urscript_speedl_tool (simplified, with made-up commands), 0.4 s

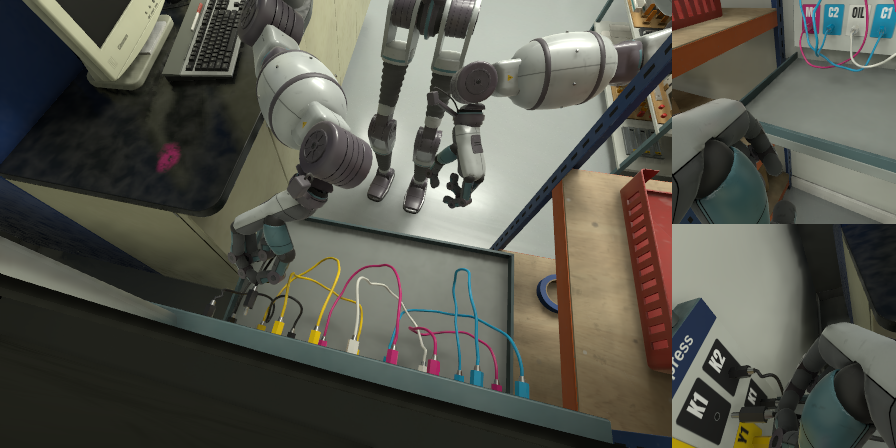R -172 536 175, -13 65 -75, -92 21 34, 0, tips 26 48 133, 28 65 136, 9 56 78. L 201 696 437, -41 89 -21, -45 0 89, 17, tips 24 -32 133, 26 -84 135, 9 -55 93. Base. Camera 1539, -7 88 46, 100 7 0

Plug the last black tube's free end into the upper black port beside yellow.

right: speedl(in_tool([0.002, 0.001, 0.002, -0.01, 0.00, 0.01]), a=5)
right: rq_move(254)
right: set_thumb([-0.008, -0.029, 0.025])
right: set_index([-0.007, 0.025, 0.025])
right: set_middle([0.000, 0.002, -0.006])
left: speedl(in_tool([0.000, 0.000, 0.000, 0.00, 0.00, 0.00]), a=5)
left: rq_move(219)
left: set_thumb([0.000, 0.000, 0.000])
left: set_index([0.000, 0.000, 0.000])
left: set_middle([0.000, 0.000, 0.000])
set_base([0.000, 0.000, 0.000])
